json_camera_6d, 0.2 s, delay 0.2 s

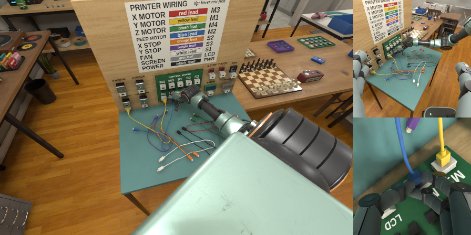R -12 -111 930, -34 -2 94, -87 -37 -32, 0, tips 0 -4 142, 12 19 148, -12 0 140. L -353 29 221, 70 -33 63, 68 57 -46, 126, tips 0 75 145, 12 -74 147, -12 -74 147. Base. Camera 747, 0 -62 -78
{"right": {"position": [-0.012, -0.111, 0.930], "rotation": [-0.351, 0.930, -0.108, -0.874, -0.367, -0.318], "gripper": 0.000, "thumb": [0.000, -0.004, 0.142], "index": [0.012, 0.019, 0.148], "middle": [-0.012, 0.000, 0.140]}, "left": {"position": [-0.353, 0.029, 0.221], "rotation": [0.211, -0.751, -0.625, 0.682, 0.571, -0.456], "gripper": 0.126, "thumb": [0.000, 0.075, 0.145], "index": [0.012, -0.074, 0.147], "middle": [-0.012, -0.074, 0.147]}, "base": [0.000, 0.000, 0.000]}

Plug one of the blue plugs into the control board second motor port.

{"right": {"position": [-0.013, -0.113, 0.933], "rotation": [-0.354, 0.929, -0.106, -0.873, -0.369, -0.317], "gripper": 0.016, "thumb": [0.000, -0.020, 0.139], "index": [0.012, 0.033, 0.147], "middle": [-0.012, -0.002, 0.139]}, "left": {"position": [-0.353, 0.028, 0.222], "rotation": [0.211, -0.752, -0.624, 0.682, 0.571, -0.457], "gripper": 0.126, "thumb": [0.000, 0.075, 0.145], "index": [0.012, -0.074, 0.147], "middle": [-0.012, -0.074, 0.147]}, "base": [0.000, 0.000, 0.000]}
